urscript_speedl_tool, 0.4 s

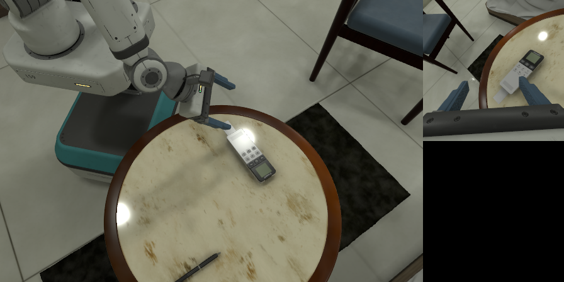R 21 578 395, 70 71 10, -13 27 -96, 91. Camera 1284, -2 89 46, 100 3 0

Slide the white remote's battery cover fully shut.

speedl(in_tool([0.006, 0.043, 0.080, -0.52, -0.21, 0.48]), a=5)
rq_move(52)
